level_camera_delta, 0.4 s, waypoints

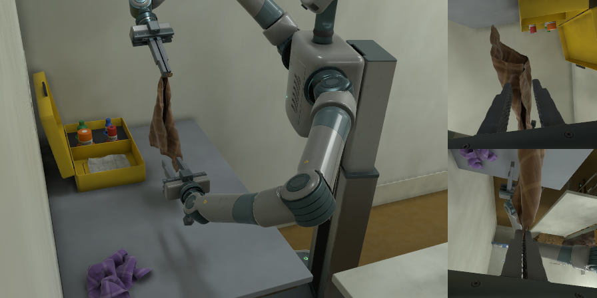R -157 545 1429, 37 57 -73, 89 0 45, 3. L -131 803 1310, -38 3 93, -93 0 -38, 36. Base. Camera 1045, 2 49 87, 100 -4 0

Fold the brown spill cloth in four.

R500500500500500500501 L496496505500500500500
